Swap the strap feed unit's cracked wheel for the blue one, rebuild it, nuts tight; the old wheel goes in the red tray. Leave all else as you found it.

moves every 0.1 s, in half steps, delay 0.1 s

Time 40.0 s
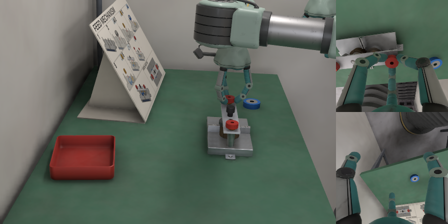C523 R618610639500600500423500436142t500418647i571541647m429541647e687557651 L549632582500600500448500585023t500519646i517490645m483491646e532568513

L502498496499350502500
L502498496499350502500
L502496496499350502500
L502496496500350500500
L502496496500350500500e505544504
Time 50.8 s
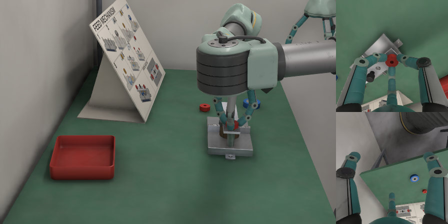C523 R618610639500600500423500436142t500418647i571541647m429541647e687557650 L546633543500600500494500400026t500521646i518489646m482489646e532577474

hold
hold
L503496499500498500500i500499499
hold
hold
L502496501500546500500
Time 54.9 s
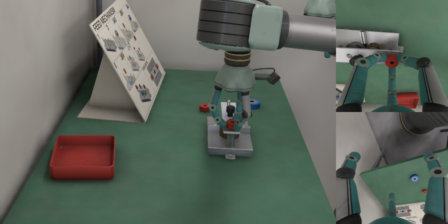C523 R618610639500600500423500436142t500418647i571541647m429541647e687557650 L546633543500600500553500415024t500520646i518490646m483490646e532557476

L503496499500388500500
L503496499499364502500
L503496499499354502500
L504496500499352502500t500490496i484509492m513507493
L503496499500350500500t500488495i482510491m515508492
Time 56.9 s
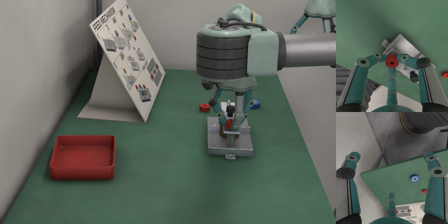C523 R618610639500600500423500436142t500418647i571541647m429541647e687557650 L547633543500600500402500520024t500520646i517490646m483491646e531571474

L501496498500348500500
L503496499500348500500
L503496499500348500500
L503494499500348500500e500518504
L503494499500350500500t500494498i490506496m509505496
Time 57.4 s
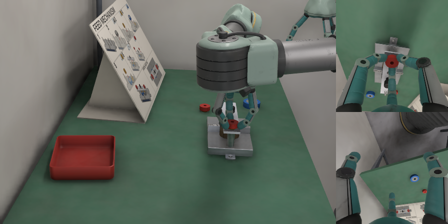C523 R618610639500600500423500436142t500418647i571541647m429541647e687557650 L546633543500600500433500426024t500520646i517490646m483490646e532575474

L503494499498350499500t500499500i499500500m500500501
L503496499500374500500t500501500i501499500m499499500
L503496499500418500500t500502499i502499499m498499499
L503498499500460500500t500504499i502498499m497499499
Li502498500m497499500
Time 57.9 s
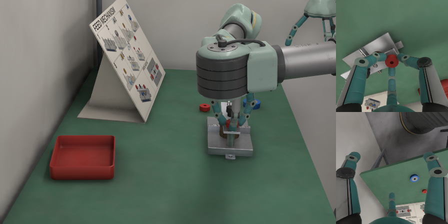C523 R618610639500600500423500436142t500418647i571541647m429541647e687557650 L546633543500600500502500400030t500523646i520488646m481489646e532578474

Lt500502500
Lt500501501i502499500m498499500
L503496499500508500500t500501501i502499500m498499500
L503496499500546500500t500501501i502500500m498499500
L503496499499592502500t500501500
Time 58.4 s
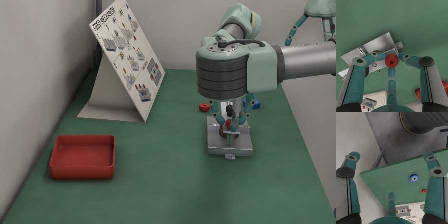C523 R618610639500600500423500436142t500418647i571541647m429541647e687557650 L546633543501600500498500400036t500526646i523486647m477487646e532578474

L503498499499628502500t500501500
L503498499500644500500e497472507
L503498499500650500500
L503496499500650500500
L503496499500652500500
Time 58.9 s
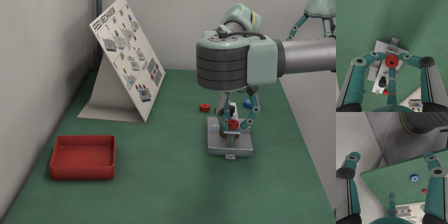C523 R618610639500600500423500436142t500418647i571541647m429541647e687557650 L546633543500600500419500442037t500527646i523487647m477487646e531573474

L503496499500652500500
L503496499500652500500
L503496499500652500500
L503496499500652500500
L503498499500654500500
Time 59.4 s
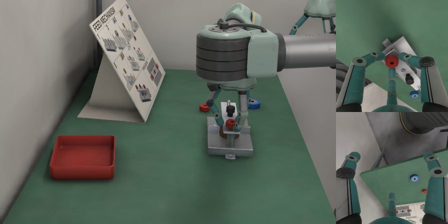C523 R618610639500600500423500436142t500418647i571541647m429541647e687557650 L546633543500600500409500541037t500527646i523487647m477487646e531570474

L503498499500654500500
Re494502499 L504498500500652500500e499478506
L504496500500652500500
L503496499500652500500
L503496499500652500500
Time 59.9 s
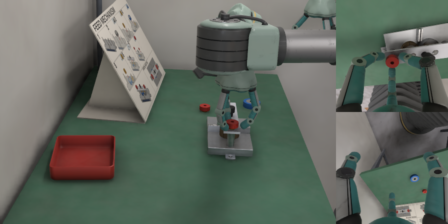C523 R618610639500600500423500436142t500418647i571541647m429541647e687557650 L546633543500600500490500599037t500527646i523487647m477487646e531566475

L503498499501652498500
L503498499501652498500
L502498501500652500500
L502496501500654500500
L503496499500654500500e499476506
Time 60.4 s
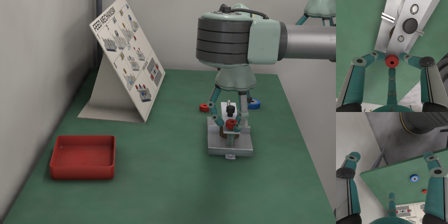C523 R618610639500600500423500436142t500418647i571541647m429541647e687557650 L546633543500600500581500559037t500527646i523487647m477487646e531563475

L503496499500652500500
L503496499500652500500
L503498499500652500500
L503498499500652500500t500496500i496502500m503502500
L503498499500652500500m504502500
